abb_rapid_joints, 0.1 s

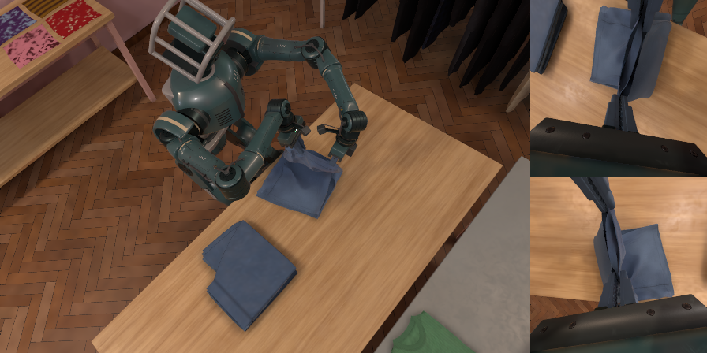R joints 103 19 -92 115 -98 88 -85, 403 -10 997, 34 1 -94, 2 -100 0, 7. L joints 106 5 -110 54 -49 84 43, 529 -13 998, -20 -22 -95, -1 98 -22, 3. Torso joints 365. Base. Camera 768 -652 2135, -33 37 -87, 87 48 -12
T_ROB_R: MoveAbsJ [102.9,19.3,-92.1,115.2,-97.8,88.2,-84.8], vmax, fine, tool0;
T_ROB_R: g_MoveTo 6.9;
T_ROB_L: MoveAbsJ [105.8,4.5,-110.1,54.5,-48.8,84.0,43.4], vmax, fine, tool0;
T_ROB_L: g_MoveTo 2.8;
Set_torso [364.6];
Set_base [0.0,0.0,0.0];

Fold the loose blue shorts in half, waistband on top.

T_ROB_R: MoveAbsJ [102.9,19.2,-92.1,115.2,-97.7,88.3,-84.7], vmax, fine, tool0;
T_ROB_R: g_MoveTo 7.1;
T_ROB_L: MoveAbsJ [105.8,4.7,-110.1,54.8,-48.8,83.8,43.4], vmax, fine, tool0;
T_ROB_L: g_MoveTo 0.0;
Set_base [3.5,-32.0,0.0];
